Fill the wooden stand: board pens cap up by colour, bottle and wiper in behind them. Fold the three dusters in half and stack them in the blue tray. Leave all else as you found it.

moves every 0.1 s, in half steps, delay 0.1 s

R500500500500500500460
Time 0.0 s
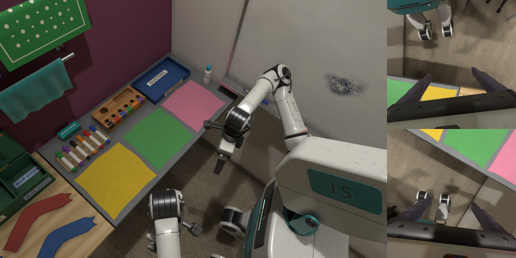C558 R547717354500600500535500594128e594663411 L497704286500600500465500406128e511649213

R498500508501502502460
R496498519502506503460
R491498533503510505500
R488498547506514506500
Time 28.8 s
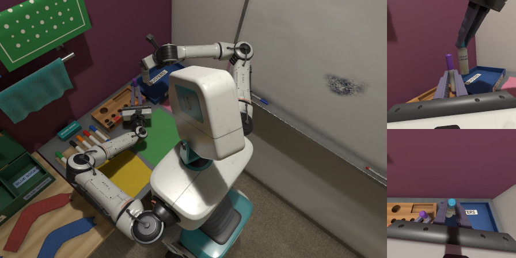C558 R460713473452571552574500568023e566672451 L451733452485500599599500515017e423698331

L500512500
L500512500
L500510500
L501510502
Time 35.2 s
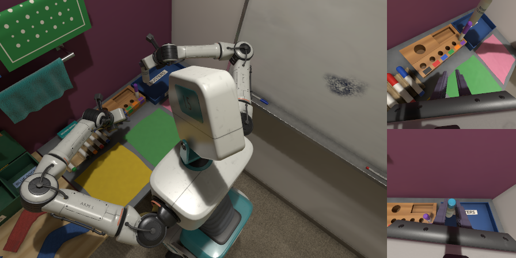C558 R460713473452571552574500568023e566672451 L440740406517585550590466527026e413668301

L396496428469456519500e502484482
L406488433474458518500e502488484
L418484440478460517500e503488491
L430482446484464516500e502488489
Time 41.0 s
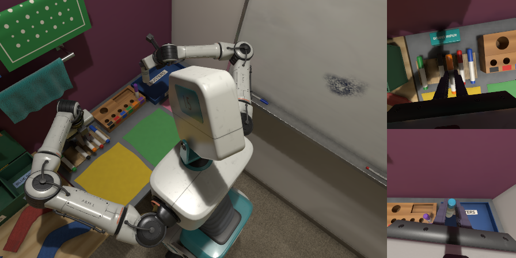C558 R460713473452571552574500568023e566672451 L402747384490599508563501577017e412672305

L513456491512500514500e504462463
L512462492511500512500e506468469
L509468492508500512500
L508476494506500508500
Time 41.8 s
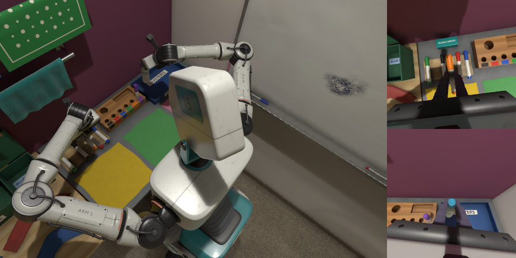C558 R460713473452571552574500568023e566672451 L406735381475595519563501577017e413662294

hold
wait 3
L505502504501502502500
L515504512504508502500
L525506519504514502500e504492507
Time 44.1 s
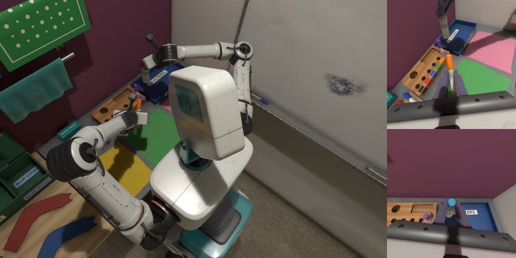C558 R460713473452571552574500568023e566672451 L461729412505574567600500492017e444632310

L531474518513516498500e532486505
L529470521515516497500e491502497
L531470520517516496500e470510491
L531468520517516496500e458518488
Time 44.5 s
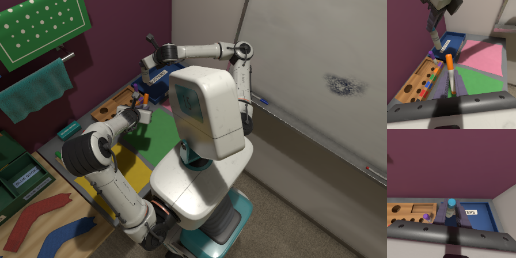C558 R460712473452571552574500568023e566671451 L467724415514568572598500481017e453627311

L528464520518514495500e455522487
L525460519520512494500e449526486
L521458520523510494500e448530487
L512458521524508493500e449534489
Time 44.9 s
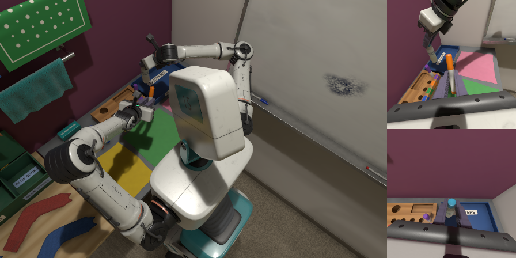C558 R460713473452571552574500568023e566672451 L473716420524556579596500471017e443632309

L505458521524502493500e449538489
L495458521526496492500e449540489
L481460518528490491500e450544490
L467466515529482493500e446554491
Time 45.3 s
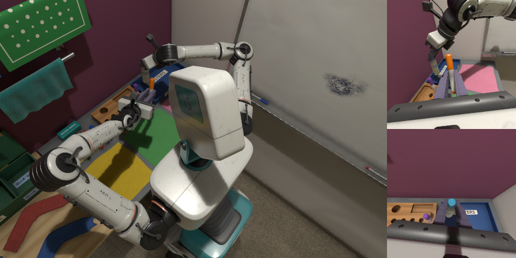C558 R460712473452571552574500568023e566672451 L474705425527537589596500471017e432640306

L456476510527476494500e447562493
L450486505524474496500e452564496
L453494498521474498500e458562499
L455498494519476499500e468560502
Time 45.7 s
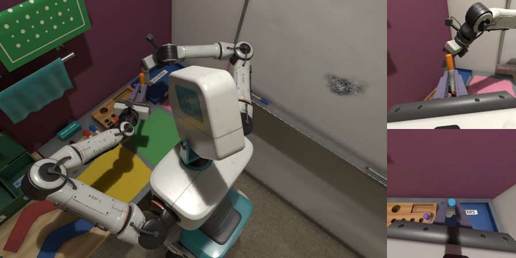C558 R460713473452571552574500568023e566672451 L464701427511518598599500488017e421652305

L458502492516476499500e473556504
L463504491513478501500e477554506
L467506491510480500500e483546507
L472506490510484500500e486540505
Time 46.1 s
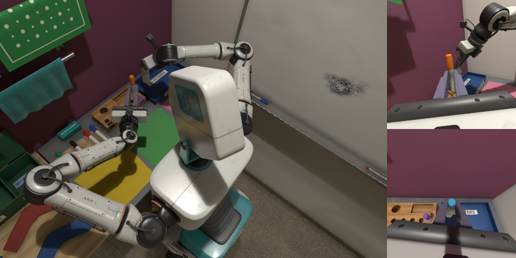C558 R460713473452571552574500568023e566672451 L455701425494507600600500506017e415665305

L474506491508486502500e491532504
L480506492507488500500e493526504
L486504493506490501500e497518507
L489502495503494501500e497514502
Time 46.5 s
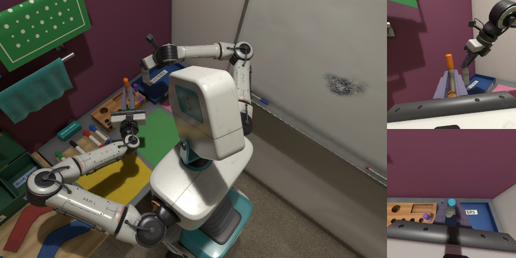C558 R460713473452571552574500568023e566672451 L450703423485502599599500515017e413672306

L495502496502496499500
L498502497
hold
hold
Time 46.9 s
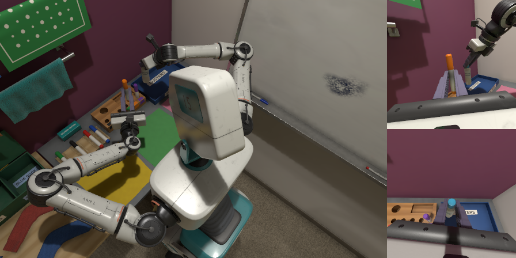C558 R460713473452571552574500568023e566671451 L448703422481500598598499519017e412674307

L498510511
L497520524
L494532538
L493540546499500503500
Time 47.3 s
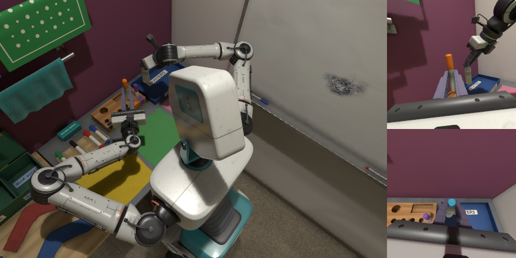C558 R460713473452571552574500568023e566671451 L448705425481500598598500519017e413676309

L492542549
L492544549
L494546548
L493544546
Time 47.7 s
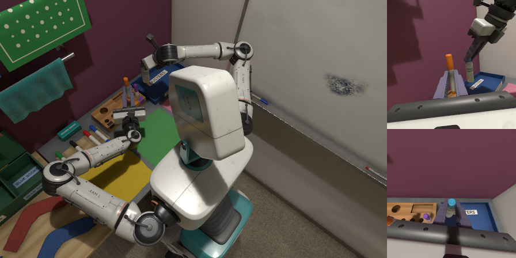C558 R460713473452571552574500568023e566671451 L446716437481500598598501519017e415684317

L494542538e516524530
L495540525e510524522
L499534513e506526508
L499532503e503520508
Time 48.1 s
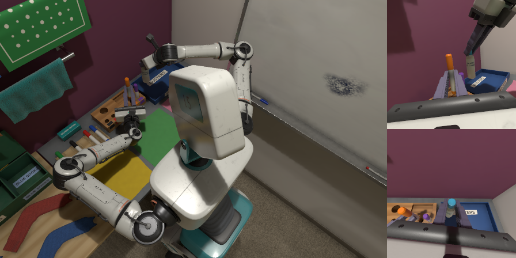C558 R460712473452571552574500568023e566671451 L445724445481500598598501519017e418691324

L500530500e502518503
L500516500
L500508500
hold
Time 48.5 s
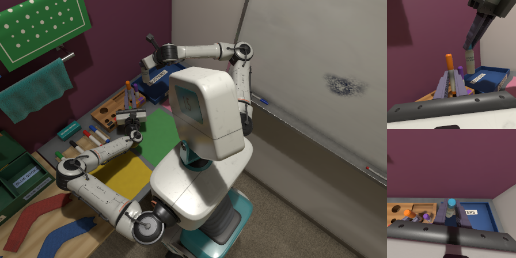C558 R460713473452571552574500568023e566672451 L445730445481500598598501519017e419695325

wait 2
L500502500
L502504499499500498500
L502508499
L500510500
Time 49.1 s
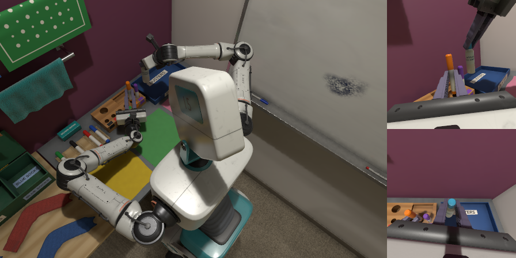C558 R460713473452571552574500568023e566672451 L445730445481500598598501519017e419695325

L500510500
L502510499
L500510500
L500510500
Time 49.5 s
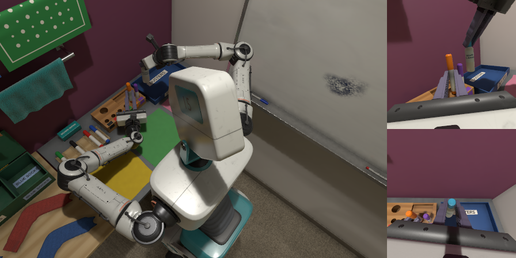C558 R460713473452571552574500568023e566672451 L445733445481501598598500519017e419697325

L500512500
L500512500
L500512500
L500510500
